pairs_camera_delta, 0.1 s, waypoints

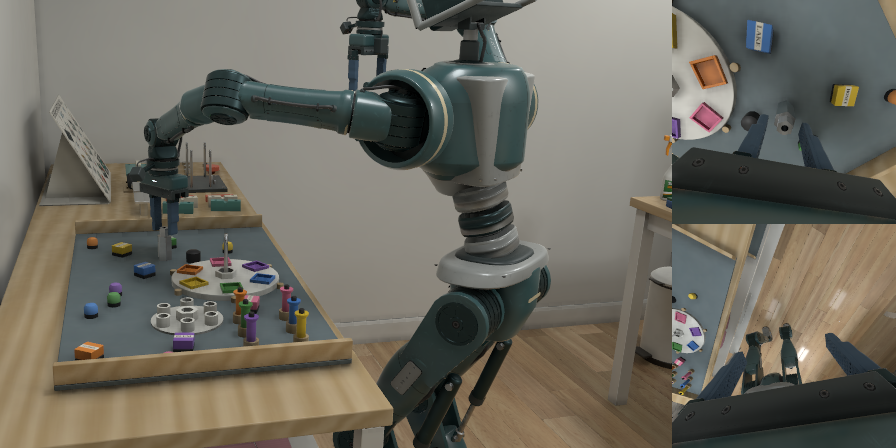R 76 -342 1858, -4 96 27, 58 -20 79, 110. L -378 6 1666, -3 96 26, -77 -19 61, 44. Base. Camera 557, 4 -96 -27

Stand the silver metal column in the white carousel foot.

L: position x=-1 y=+28 z=+7 rotation rx=+0.4 ry=-0.1 rz=+0.6 | base forward=+0 left=+0 turn_left=+0.0
